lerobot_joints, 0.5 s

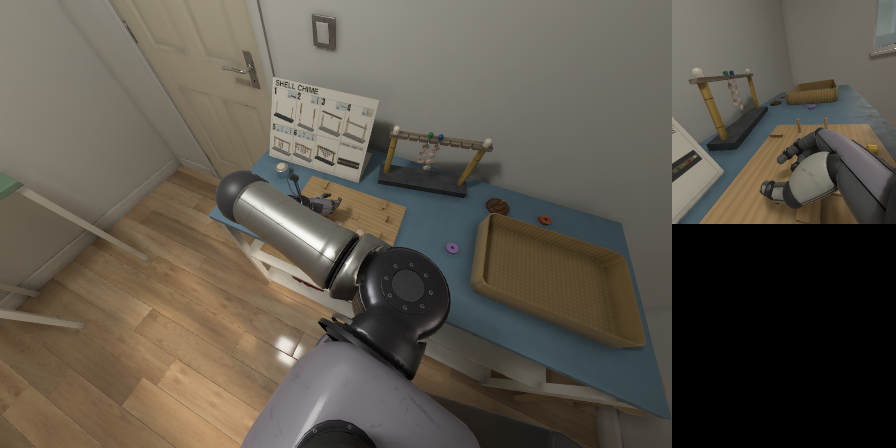R joints 93 -1 -27 78 143 58 36, 381 -460 875, 10 -86 -50, -99 -13 3, 16, tips 13 19 105, 13 59 106, 5 37 62, -8 34 55. Torso joints 833. Base. Head -55 58. Camera 91 -58 1492, 30 -43 -85, -82 -57 0
{"j1.pos": 92.9, "j2.pos": -1.4, "j3.pos": -26.8, "j4.pos": 77.7, "j5.pos": 142.9, "j6.pos": 58.4, "j7.pos": 36.4, "grip.pos": 20, "thumb_x.pos": 12.9, "thumb_y.pos": 19.0, "thumb_z.pos": 105.0, "index_x.pos": 13.1, "index_y.pos": 59.0, "index_z.pos": 105.7, "middle_x.pos": 5.4, "middle_y.pos": 36.6, "middle_z.pos": 62.2, "ring_x.pos": -8.1, "ring_y.pos": 33.7, "ring_z.pos": 55.5, "t1.pos": 833.5, "forward.pos": 0.0, "left.pos": 0.0, "turn_left.pos": 0.0, "pan.pos": -55.0, "tilt.pos": 57.9}

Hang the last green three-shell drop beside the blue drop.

{"j1.pos": 93.0, "j2.pos": -1.6, "j3.pos": -26.8, "j4.pos": 77.9, "j5.pos": 143.0, "j6.pos": 58.5, "j7.pos": 36.6, "grip.pos": 20, "thumb_x.pos": 13.1, "thumb_y.pos": 18.9, "thumb_z.pos": 105.0, "index_x.pos": 13.1, "index_y.pos": 59.2, "index_z.pos": 105.7, "middle_x.pos": 5.4, "middle_y.pos": 36.6, "middle_z.pos": 61.9, "ring_x.pos": -8.1, "ring_y.pos": 33.7, "ring_z.pos": 54.8, "t1.pos": 833.5, "forward.pos": 27.7, "left.pos": 57.2, "turn_left.pos": -0.1, "pan.pos": -55.0, "tilt.pos": 57.9}
